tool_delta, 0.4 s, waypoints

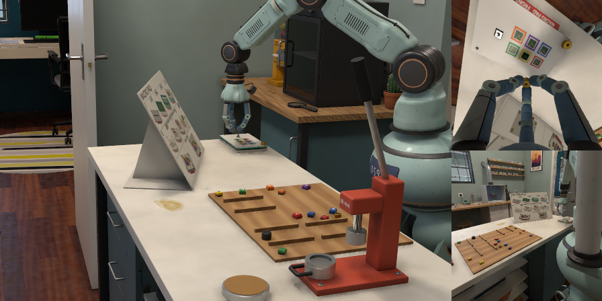R 43 513 2181, 2 100 -1, 30 -1 -96, 10, tips 0 -14 147, 11 6 147, -11 6 147. Base. Camera 590, 1 26 96, 100 -2 0

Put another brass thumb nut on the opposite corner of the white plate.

R497407503501500468490t500510495i491492494m510492494
